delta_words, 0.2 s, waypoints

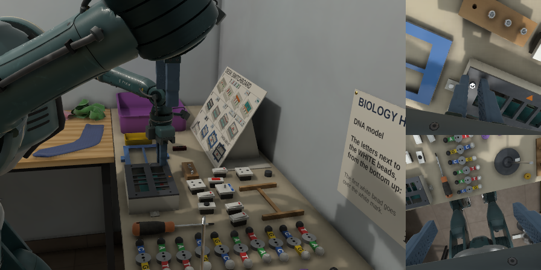R -58 174 681, 0 100 0, 24 0 -97, 110. L -108 499 1094, 0 100 -1, 41 -1 -91, 15. Base. Camera 562, 1 35 94, 100 -4 0

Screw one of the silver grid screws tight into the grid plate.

R right 0 L near 1 ccw 30 B500500500
